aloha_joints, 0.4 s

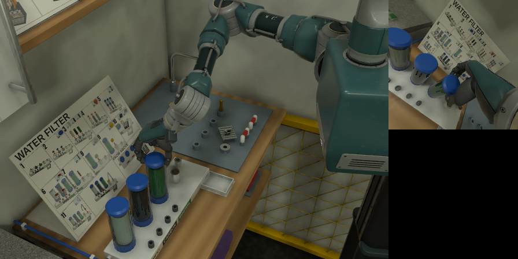R joints 87 42 -110 120 38 -76 101, 501 -86 183, 0 1 -100, 99 -17 0, 50, tips 13 14 124, 25 79 125, 7 79 125, -10 43 56, -22 42 51. Torso joints 851. Base. Camera 282 708 962, 10 -76 -64, -99 -12 -2
[1.515, 0.735, -1.914, 2.100, 0.665, -1.328, 1.770, 0.52, 0.013, 0.014, 0.124, 0.025, 0.079, 0.125, 0.007, 0.079, 0.125, -0.010, 0.043, 0.056, -0.022, 0.042, 0.051, 0.851, 0.000, 0.000, 0.000]

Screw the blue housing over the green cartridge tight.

[1.422, 0.515, -1.778, 1.912, 0.904, -1.819, 2.359, 0.34, 0.022, 0.038, 0.120, 0.023, 0.067, 0.123, 0.006, 0.067, 0.122, -0.011, 0.043, 0.056, -0.022, 0.042, 0.051, 0.852, 0.000, 0.000, 0.000]
